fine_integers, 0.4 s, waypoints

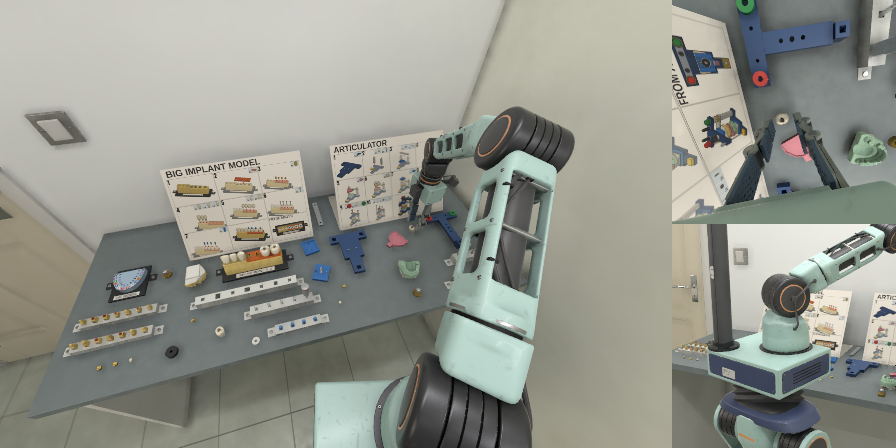R 621 -165 62, 0 1 -100, -94 -35 0, 35. Base. Camera -1 133 741, 67 -2 -74, -3 -100 0
62128,-16483,6162,-25767,17944,104,3488,0,0,0

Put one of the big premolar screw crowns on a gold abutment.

62713,-16076,5421,-25825,17851,91,3488,2,12,0
